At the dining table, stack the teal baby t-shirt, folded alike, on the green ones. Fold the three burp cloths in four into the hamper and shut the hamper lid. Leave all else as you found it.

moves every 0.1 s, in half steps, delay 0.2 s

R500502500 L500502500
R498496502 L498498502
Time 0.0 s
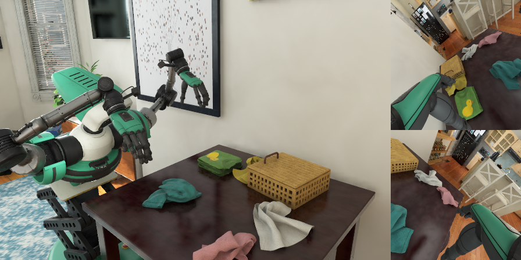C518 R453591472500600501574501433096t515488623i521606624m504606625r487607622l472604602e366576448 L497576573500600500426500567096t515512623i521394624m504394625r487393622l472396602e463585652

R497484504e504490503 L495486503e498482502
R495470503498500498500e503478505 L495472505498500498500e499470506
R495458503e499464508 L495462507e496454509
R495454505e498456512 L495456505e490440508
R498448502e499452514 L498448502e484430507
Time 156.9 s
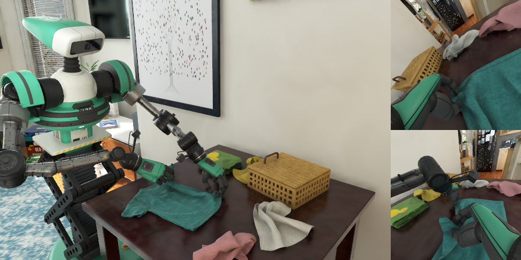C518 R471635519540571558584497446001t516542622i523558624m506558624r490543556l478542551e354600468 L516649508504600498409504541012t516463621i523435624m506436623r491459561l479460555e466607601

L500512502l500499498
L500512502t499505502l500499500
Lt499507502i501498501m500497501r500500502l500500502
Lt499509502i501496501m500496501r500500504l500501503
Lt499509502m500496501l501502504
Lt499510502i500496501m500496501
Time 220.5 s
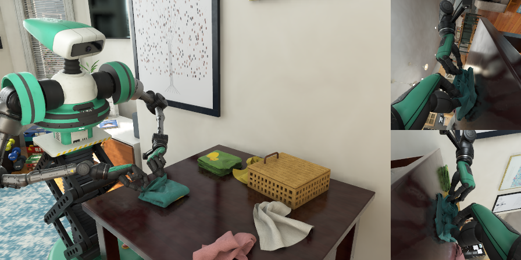C518 R447642508568563462570460559000t516542623i523555625m506555624r490543556l478542551e315621497 L465642529545563437551540576000t514461626i524450625m506449626r490457556l478458551e449596657

L500504500
hold
hold
hold
hold
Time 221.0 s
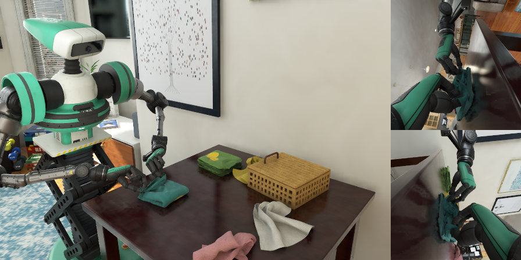C518 R446643508569561461569460560000t516542623i523555625m506555624r490543556l478542551e314621498 L465643530546561436553539575000t514461626i524450625m506449626r490457556l478458551e449596658

R498502500t501510496i499494498m500495498r499500501l500500501 L500502502t503480493i498509497m499509495
R496502501t500500499i500502499m500502499r499499502 Lt502493496i500499499m500499497r500500503l501502502
Rt499488501i501510500m500510500r500498505l501498504 L499502504t501507499i501487501m501488499r500504506l500501504
R496502501t499484502i501512501m500512501r500498508l501497507 Lt501513499i500484501m501485499r500502505l500502505
Rt499485502i501510501m500510502 L502502502t501515500i500484500m500486500
R498502500t500493501m500505501r500499505 L502502502t500508500i499493499m500494500r500500502l500500502
R496502499r500500502l500500502 L499502504r500500502l501500502
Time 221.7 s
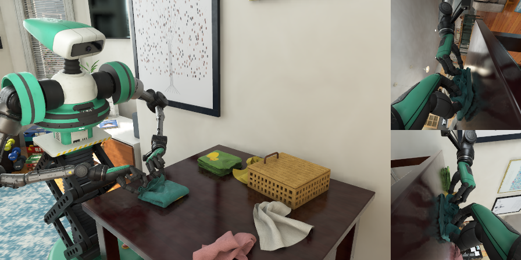C518 R445643509569561461569460560021t515530624i524566625m506566625r490541563l479539557e313621498 L464643530546561436553539575017t515469624i525437626m507436625r490459562l478460556e449595658

Rr500500501 L497502504r500500502
R496502501 L499502504r500500502l501500502
Lr500500502
L500502502l500500502
hold
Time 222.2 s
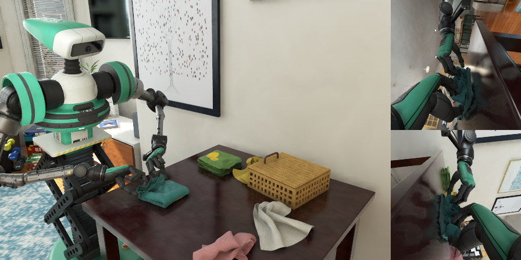C518 R444643509569561461569460560028t515525625i524569625m506569626r490541566l478539560e312621498 L464643531546561436553539575026t515474624i524433625m506433625r490459564l479461558e450594659

hold
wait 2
R489500504 L497502508
R481498507 L491498517
R474496508 L490494525
R475490506502502500500 L491492525502498502500
